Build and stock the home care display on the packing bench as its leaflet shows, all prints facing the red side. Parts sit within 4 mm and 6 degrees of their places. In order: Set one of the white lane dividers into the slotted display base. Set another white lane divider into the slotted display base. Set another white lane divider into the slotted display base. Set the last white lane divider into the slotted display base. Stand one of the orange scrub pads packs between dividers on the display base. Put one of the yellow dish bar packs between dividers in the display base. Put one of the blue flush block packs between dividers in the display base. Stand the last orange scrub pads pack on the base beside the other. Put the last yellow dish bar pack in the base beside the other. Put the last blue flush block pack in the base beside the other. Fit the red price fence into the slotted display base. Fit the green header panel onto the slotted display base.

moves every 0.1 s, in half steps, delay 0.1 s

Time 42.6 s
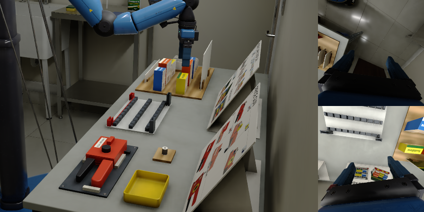C523 R530622657500600500493500600094e454589654 L497622870500600500493500600094e442569813

hold
B502497494
B508491481
B515483465
B519477453
B521474448
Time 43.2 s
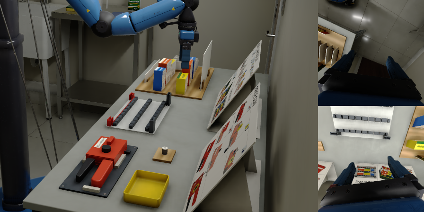C523 R530621641501600499500501600094e455589646 L514623856501600499500501600094e451569805

L506496489 B519476452
B515482463
B508490480
hold
hold
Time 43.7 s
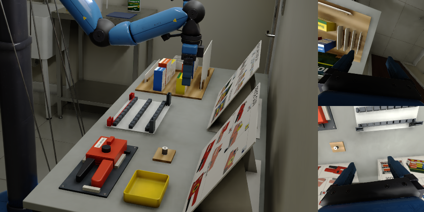C523 R530623608500600501514499599094e455588623 L543622823499600501514499599094e475569781

hold
hold
hold
hold
hold
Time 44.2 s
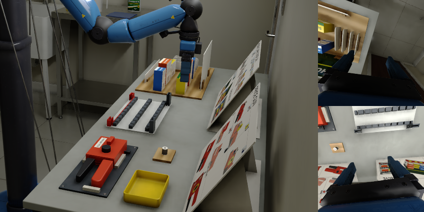C523 R529622610500600500514500599094e454589624 L542622826500600500514500599094e475569782

hold
hold
L497504503498500499460
R495502496498502493500 L494514487499502496460
R490506486498502487500 L490530469498506493460
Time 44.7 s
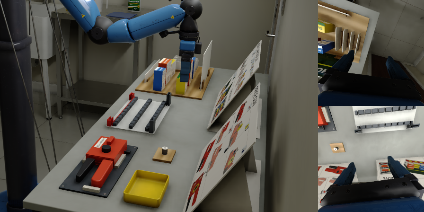C523 R529622611501600500514500599094e454588623 L541623826501600499514500599094e475569782

R479506480499504485500 L482548454498510489460
R468506476498506487500 L475560445497512484460
R446512462497508490500 L472566448496510486464
R427516449496512492500 L477564458498506489500
R417518441498516495500 L485554471
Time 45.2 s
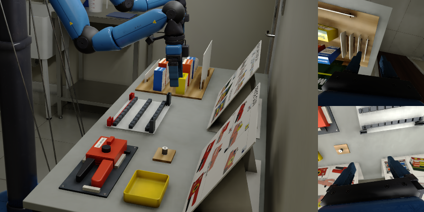C523 R519625602513599497520501598094e442597623 L536638813512599497522500597050e463586773

R415520439499516497500 L493540485
R416522437499516502500 L500522494
R416524437499516502500 L501508498
R414522436499516502500 L500502500
R414520438499514504500
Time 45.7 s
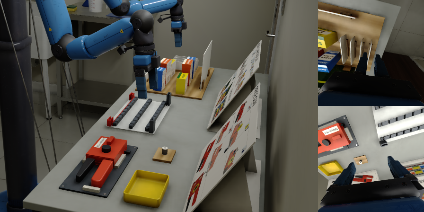C523 R495631585514599494535501594094e423605621 L534646810513599496523500597024e459591769

R414520438498516506500
R414520438500516506500
R414520436502516507500
R414522436502516507500
R414522436502516507500
